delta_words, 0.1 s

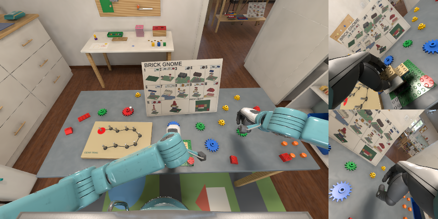R 321 486 291, 0 100 0, 15 0 99, 3, tips 18 34 106, 18 60 107, 6 44 74. L 40 519 233, 1 100 1, 0 1 -100, 31, tips 15 -23 124, 24 -69 125, 6 -69 125. Base. Head 0 52. Camera 630, 0 78 62, 100 0 0

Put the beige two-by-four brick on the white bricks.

R right 0 close 1t500500500i500500500m500500500 L up 10 open 7t500505500i500496500m500495500 B500500500
